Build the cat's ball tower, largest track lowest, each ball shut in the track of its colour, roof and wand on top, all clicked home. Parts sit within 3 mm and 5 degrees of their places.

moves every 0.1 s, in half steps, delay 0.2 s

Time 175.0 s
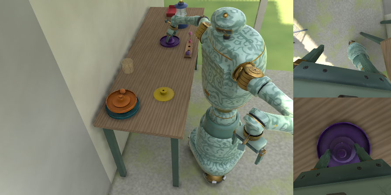C545 R522805728472594519556500583053e583735664 L582736387501600500444501583110e644713406

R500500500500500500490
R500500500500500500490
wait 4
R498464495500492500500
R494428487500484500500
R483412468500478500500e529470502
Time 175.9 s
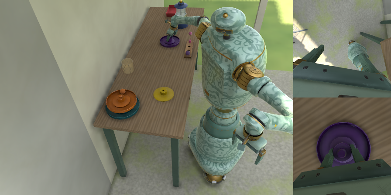C545 R522804727472594519555500583051e584733664 L582736387501600500444501583110e644713406

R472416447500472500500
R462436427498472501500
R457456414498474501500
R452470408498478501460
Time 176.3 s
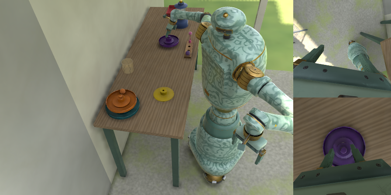C545 R517786719468594514539499592044e591727665 L582736387501600500444501583110e644713406

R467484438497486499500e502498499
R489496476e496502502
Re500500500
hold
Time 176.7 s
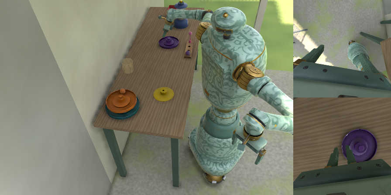C545 R510781704467594510527500596000e592725665 L582736387501600500444501583110e644713406

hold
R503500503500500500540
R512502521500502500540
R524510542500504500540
